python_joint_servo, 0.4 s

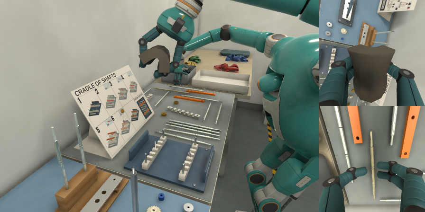R joints 99 76 -101 70 108 -67 -64, 554 -459 59, 1 -2 -100, 26 97 -1, 19, tips 0 -18 130, 12 18 131, -12 18 131. L joints 143 83 -107 79 -80 76 22, 615 407 412, 51 10 -86, 86 -4 51, 25, tips 0 22 146, 12 -20 147, -12 -20 147. Torso joints 439. Base. Camera 541 923 554, 9 -90 -43, -99 -11 1
right.servo_j([1.724, 1.329, -1.768, 1.230, 1.883, -1.161, -1.111])
right.gripper.move(0.019)
right.move_thumb(0.000, -0.018, 0.130)
right.move_index(0.012, 0.018, 0.131)
right.move_middle(-0.012, 0.018, 0.131)
left.servo_j([2.488, 1.451, -1.864, 1.374, -1.397, 1.324, 0.378])
left.gripper.move(0.025)
left.move_thumb(0.000, 0.022, 0.146)
left.move_index(0.012, -0.020, 0.147)
left.move_middle(-0.012, -0.020, 0.147)
torso.move(0.439)
base.move(0.000, 0.000, 0.000)

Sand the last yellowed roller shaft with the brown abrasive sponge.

right.servo_j([1.647, 1.295, -1.761, 1.215, 1.869, -1.091, -1.105])
right.move_thumb(0.000, -0.019, 0.130)
left.gripper.move(0.021)
left.move_thumb(0.000, 0.020, 0.145)
left.move_index(0.012, -0.018, 0.146)
left.move_middle(-0.012, -0.018, 0.146)
